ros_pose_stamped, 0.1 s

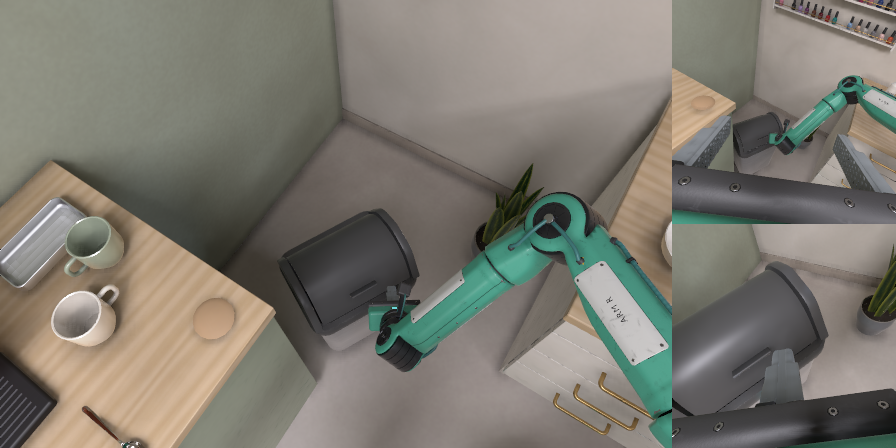R 604 -386 546, 44 -62 -65, -82 -57 -1, 0. L 455 51 1116, 37 -85 -37, -91 -41 4, 110. Camera 436 -49 1641, 31 -34 -89, -83 -56 -7
right_pose: {position: {x: 0.6042, y: -0.3856, z: 0.5456}, orientation: {x: 0.805, y: -0.422, z: 0.371, w: 0.190}}
right_gripper: {position: 0.0000}
left_pose: {position: {x: 0.4550, y: 0.0514, z: 1.1162}, orientation: {x: 0.702, y: -0.440, z: 0.462, w: 0.317}}
left_gripper: {position: 0.1100}

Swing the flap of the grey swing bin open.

right_pose: {position: {x: 0.6138, y: -0.3603, z: 0.5150}, orientation: {x: 0.789, y: -0.426, z: 0.390, w: 0.208}}
left_pose: {position: {x: 0.4549, y: 0.0514, z: 1.1163}, orientation: {x: 0.701, y: -0.440, z: 0.462, w: 0.317}}
